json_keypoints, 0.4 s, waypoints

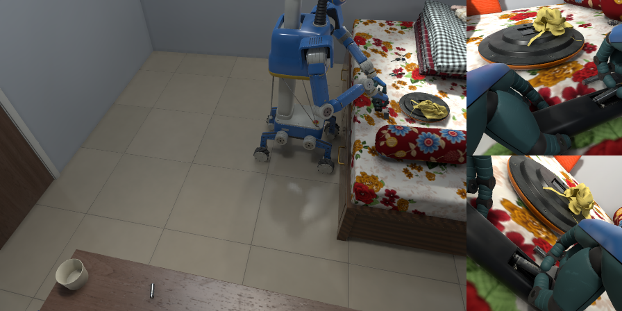R 504 -47 15, 13 1 -99, 99 9 13, 0, tips 18 36 106, 19 57 108, 6 45 63. L 490 63 14, 3 -61 -79, -100 -3 -1, 27, tips 20 -17 124, 15 -73 125, 6 -46 63. Base. Camera 191 -1914 1429, -25 64 -73, 95 30 -6
{"right": {"points": [489.0, -48.8, 133.9, 494.1, -47.9, 13.6, 514.0, -46.2, 16.2], "thumb": [17.6, 35.7, 105.7], "index": [19.0, 56.5, 107.9], "middle": [6.4, 45.4, 63.1]}, "left": {"points": [486.5, 136.0, 108.7, 466.7, 62.3, 13.2, 513.6, 63.9, 13.8], "thumb": [19.7, -17.1, 124.1], "index": [15.4, -72.6, 125.2], "middle": [6.2, -45.6, 62.6]}, "base": [0.0, 0.0, 0.000]}

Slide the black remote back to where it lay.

{"right": {"points": [489.0, -49.2, 134.4, 493.9, -48.5, 14.1, 513.7, -46.7, 16.6], "thumb": [17.9, 38.2, 104.6], "index": [19.3, 53.3, 105.9], "middle": [6.4, 45.5, 63.2]}, "left": {"points": [487.1, 136.3, 108.0, 474.4, 62.7, 12.7, 506.6, 63.9, 12.9], "thumb": [21.7, -44.1, 117.1], "index": [18.4, -47.9, 118.1], "middle": [6.3, -45.7, 62.7]}}
